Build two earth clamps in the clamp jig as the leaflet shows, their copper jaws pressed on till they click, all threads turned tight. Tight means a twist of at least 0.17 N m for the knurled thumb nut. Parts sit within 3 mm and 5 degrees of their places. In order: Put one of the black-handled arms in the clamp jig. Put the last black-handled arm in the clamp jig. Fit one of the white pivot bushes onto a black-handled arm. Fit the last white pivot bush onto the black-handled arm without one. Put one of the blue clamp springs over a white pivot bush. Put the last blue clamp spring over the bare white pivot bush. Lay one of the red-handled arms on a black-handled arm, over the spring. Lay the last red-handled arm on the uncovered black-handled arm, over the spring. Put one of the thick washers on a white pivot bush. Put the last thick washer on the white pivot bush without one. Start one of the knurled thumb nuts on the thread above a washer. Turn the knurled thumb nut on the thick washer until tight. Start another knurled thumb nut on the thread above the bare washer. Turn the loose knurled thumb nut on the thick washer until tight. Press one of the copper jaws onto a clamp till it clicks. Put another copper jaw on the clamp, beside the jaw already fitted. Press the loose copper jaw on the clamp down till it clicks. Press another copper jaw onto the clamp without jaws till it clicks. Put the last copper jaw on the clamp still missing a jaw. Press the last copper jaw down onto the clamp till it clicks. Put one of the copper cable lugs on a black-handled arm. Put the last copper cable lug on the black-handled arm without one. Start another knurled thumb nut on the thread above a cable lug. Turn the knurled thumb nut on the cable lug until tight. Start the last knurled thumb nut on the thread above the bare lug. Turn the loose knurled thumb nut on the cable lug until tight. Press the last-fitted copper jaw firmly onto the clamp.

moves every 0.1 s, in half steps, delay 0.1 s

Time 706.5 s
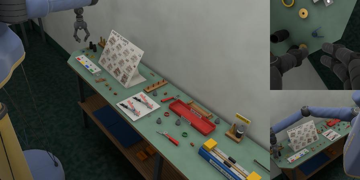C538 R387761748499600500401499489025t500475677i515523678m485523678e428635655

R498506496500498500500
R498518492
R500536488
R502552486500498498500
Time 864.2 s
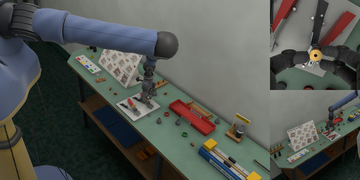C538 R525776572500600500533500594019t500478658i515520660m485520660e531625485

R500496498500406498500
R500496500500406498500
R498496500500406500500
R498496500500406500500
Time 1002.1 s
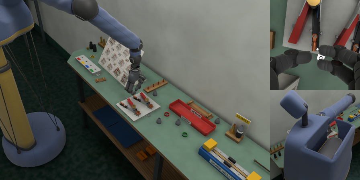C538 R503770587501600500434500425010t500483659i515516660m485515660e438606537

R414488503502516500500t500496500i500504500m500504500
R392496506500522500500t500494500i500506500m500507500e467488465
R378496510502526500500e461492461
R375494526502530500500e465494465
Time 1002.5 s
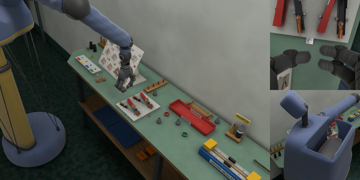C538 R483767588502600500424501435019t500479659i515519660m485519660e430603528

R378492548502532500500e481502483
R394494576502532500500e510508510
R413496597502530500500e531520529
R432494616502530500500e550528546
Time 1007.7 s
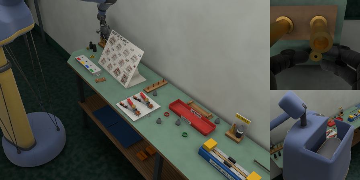C538 R439785785515598510444500583023t500477659i515521661m485522660e455644688

hold
Rt500507500i500494500m500495500
hold
Rm500495500
Rt500500499m500498500
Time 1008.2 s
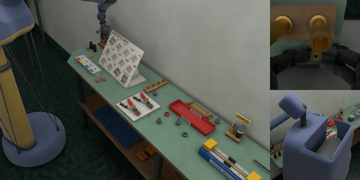C538 R439785785515598510444500583015t500482659i515518661m485519660e455644688

Rt500500498i500498498m500498498
Rt500502498i500497498m500497498
Rt500504498i500496498m500496498
Ri500497498
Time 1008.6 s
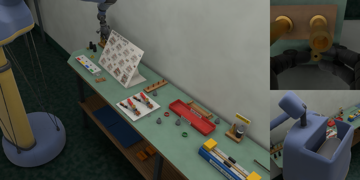C538 R439785785515598510444500583014t500481658i515517660m485518660e455644688

Ri500496498
hold
Rt500505497
hold
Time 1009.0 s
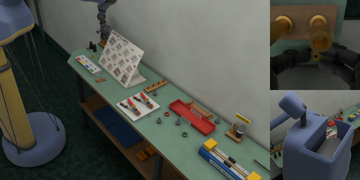C538 R438785785515598510444500583014t500481659i515517660m485518660e455644688

hold
R498488498
R498476498
R496466500
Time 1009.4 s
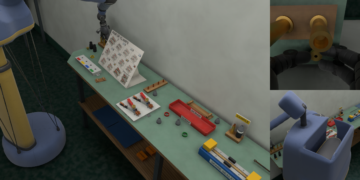C538 R439784785515598510444500583014t500481658i515517660m485518660e456643687

R496458500
R496450498
R494442496e508470498
R490436494e508464500
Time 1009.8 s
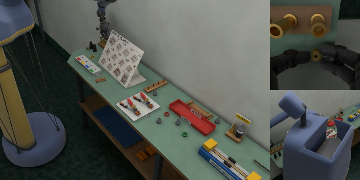C538 R438774785515598510444500583014t500481658i515517660m485518660e458637685

R486436490
R477444475498496500500
R467454457498490500500
R456472439500484500500
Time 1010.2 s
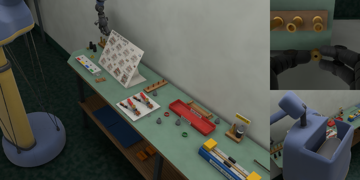C538 R435763782515598510443500582014t500481658i515517660m485518660e460631683

R447488426498480500500e518494453
R445496420498478500500e516498453
R445496422498478500500e518498449
R443498414498476502500e516500445
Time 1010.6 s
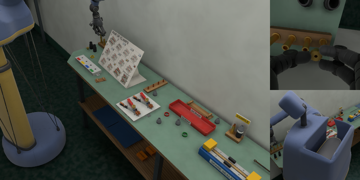C538 R424759765513598512430501571014t500481658i515517660m485518660e465629670

R443496408498474502500e518500437
R451498398500472500500e518502425
R456500387500470500500e519500411
R468500381498468502500e519500395
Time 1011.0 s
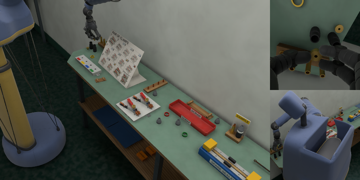C538 R412759743511598515417501555014t500481658i515517660m485518660e469629654

R478502379498466502500e516498381
R484504376498464500500e510500374
R488504376498464500500e505496364
R496506376498464502500e499490350
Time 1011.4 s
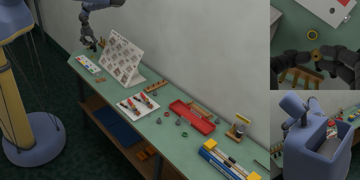C538 R409760719507598516406501534014t500481658i515517660m485518660e471629635

R508504378500464502500e487484336
R520504381500466500500e478478335
R530502389498466500500
R540502393498466500500
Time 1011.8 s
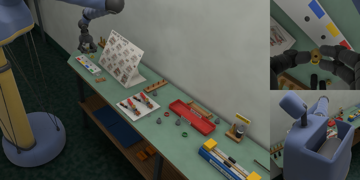C538 R410761692502598517400501508014t500481658i515517660m485518660e469625602

R549504394498466500500
R554504392498464500500t500504498m500495497
R558502390500462502500
R560502386500462502500
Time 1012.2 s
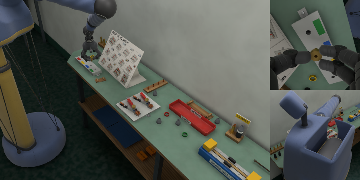C538 R423763665497599516403500477014t500481658i515517660m485518660e456616562

R560504386500462500500e434466388
R560504386500462498500e435472402
R560502386500462500500e439472418
R562500386500462500500e444472430
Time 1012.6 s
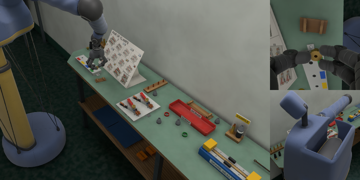C538 R435764643492599515412500453014t500481658i515517660m485518660e445611545

R566500388500462500500e452478446
R568500392500462500500
R571498396498462498500
R571494398498462498500e481484483
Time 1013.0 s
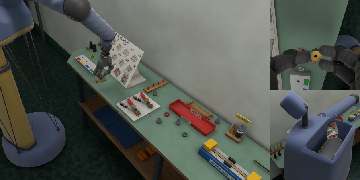C538 R450765618487598513429500430014t500481658i515516660m485518660e434605532

R567494406498464498500e488488488
R565494410498466498500e494490494
R565494412498468498500e504492506
R567494412498468500500e508492508
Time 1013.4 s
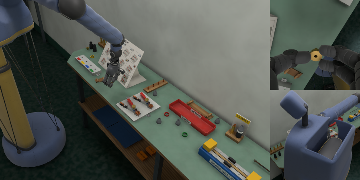C538 R468764594485599508454500411014t500481658i515516660m485518660e430601528

R567494412500466500500e515496516
R563498414500468500500e519502519
R557502420498472500500e525504525
R544516438498476500500e531514531
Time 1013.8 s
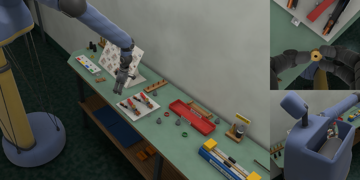C538 R483764574482598505477501403014t500481658i515516660m485518660e432599530

R527540463500484500500
R513546482500492498500
R504536494
R498518498498500498500
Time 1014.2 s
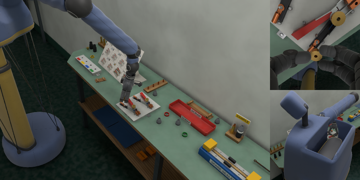C538 R489772566482598503487501401014t500481658i515516660m485518660e437603536

R496504502t500504499m500496498
Rt500503499i500497498m500497498
hold
R498498500i500497499
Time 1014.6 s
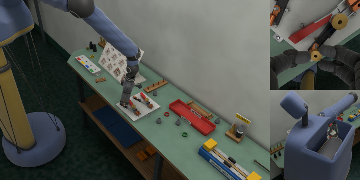C538 R489774566482598502487500401014t500481659i515516660m485518660e438603536

R498500500502500500500
R498504500504500500500
R498508498506500498500
R496510498508500498500
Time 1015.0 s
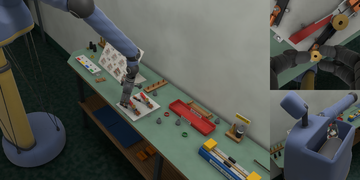C538 R489775566482598504487502401014t500481659i515516660m485518660e438603536

R496506498
R498502498504500500500
R498500500
hold
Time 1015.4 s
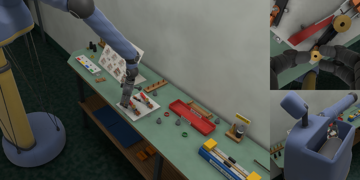C538 R489777566483598508487506401014t500481659i515516660m485518660e438604536

hold
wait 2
R496498498
R496500498
R498502500
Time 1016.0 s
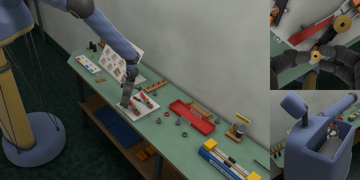C538 R489778566483598508487506401014t500481659i515516660m485518660e438604537

R498504502
R498506500
R498504500
R498502500
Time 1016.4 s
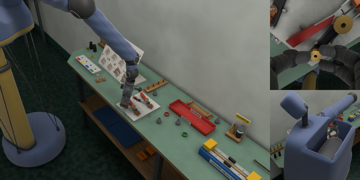C538 R489779566483598508487506401014t500481659i515516660m485518660e439604538

Rt500504498m500497499
hold
Rt500505498m500496499
hold
Rt500504498m500497499
Rt500501500i500499500m500499500
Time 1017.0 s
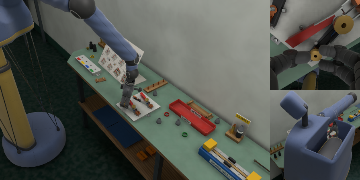C538 R489779566483598508487506401014t500481659i515516660m485518660e439605538

Rt500499500i500501500m500501500
Rt500498500i500502500m500503500
R498500500t500497500i500503500
Rt500498500m500501500
R496496500500498498500
R496496500500496496500i500502500
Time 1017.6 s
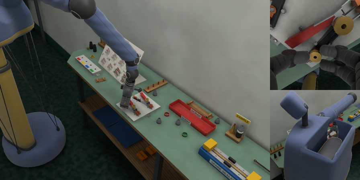C538 R489780566483598508488506401019t500478659i515518660m485520660e439604538

R496496500500492496500
R496496502500488496500
R498496500500486494500
R498496500500486494500
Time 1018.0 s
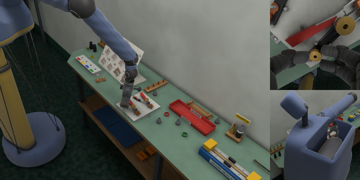C538 R489780566485599507495506400019t500478659i515520660m485520660e439603537

R496496500500486494500
R496496500500486494500e502506502
R496496500500486494500
R498496500500486494500
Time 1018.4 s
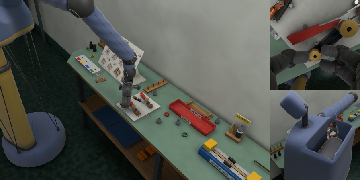C538 R489780566489599505506506400019t500478659i515520660m485520660e437603536

R496496500500486494500
R496496502500486494500
R496496502498486496500
R498496500498486496500
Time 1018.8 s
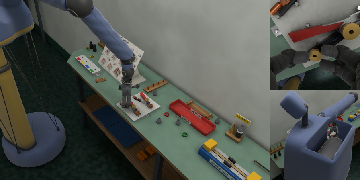C538 R488779566493600504518505402019t500478659i515520660m485520660e437601535

R498498500498486494500
R496498500500486494500
R496496500500486494500
R496496500498486494500e502504502
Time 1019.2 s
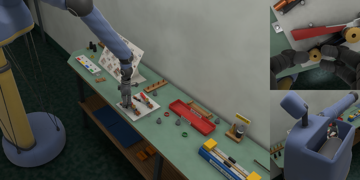C538 R488780566496600502528503404019t500478659i515520660m485520660e437600535

R498496500498486494500
R498496502498486496500
R496496500498490496500
R498496502500494498500
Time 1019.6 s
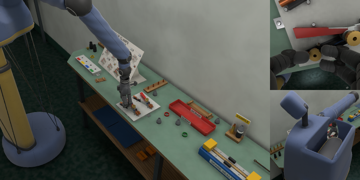C538 R488779566500600500539500408019t500478659i515520660m485520660e436600534

R498496500
hold
Rt500505500i500496500m500496500
Ri500495500m500495500
